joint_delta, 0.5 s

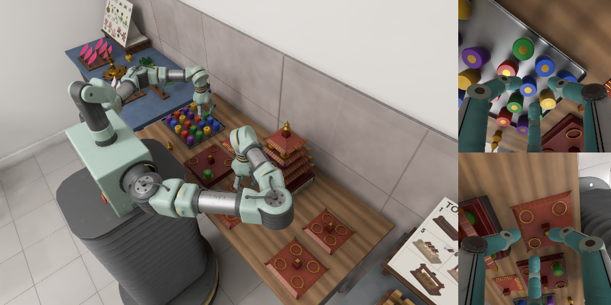R joints 100 57 -97 130 -118 106 84, 378 -249 190, 0 0 -100, -71 71 0, 45, tips 0 -31 147, 27 15 147, -27 15 147. L joints 81 43 -88 80 -127 102 -22, 568 305 88, 0 0 -100, 89 -45 0, 42, tips 0 29 146, 25 -14 146, -25 -15 146. Torso joints 356. Base. Camera -65 -787 1118, 39 56 -73, 78 -63 -6

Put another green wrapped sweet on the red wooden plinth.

R500500500501500500500501t500500500i500500500m500500500 L490481499358520467418501t500499500i500500500m500500500 B500500500
